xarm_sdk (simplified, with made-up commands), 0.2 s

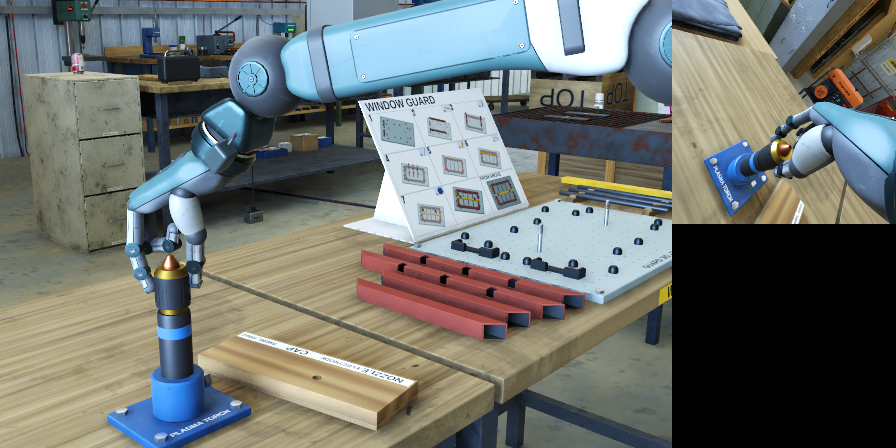R 693 217 163, 0 0 -100, 95 31 0, 12, tips 2 26 125, 29 62 126, 6 44 70. Camera 79 703 420, 61 -75 -25, -78 -63 0
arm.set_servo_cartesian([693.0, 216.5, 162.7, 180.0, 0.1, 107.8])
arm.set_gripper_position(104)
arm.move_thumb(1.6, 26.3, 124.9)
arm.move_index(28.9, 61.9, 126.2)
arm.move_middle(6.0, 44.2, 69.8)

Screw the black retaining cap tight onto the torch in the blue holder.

arm.set_servo_cartesian([692.7, 216.1, 162.6, 180.1, 0.2, 107.8])
arm.set_gripper_position(0)
arm.move_thumb(14.6, 35.3, 122.9)
arm.move_index(20.9, 51.9, 122.2)
arm.move_middle(6.0, 44.2, 69.0)
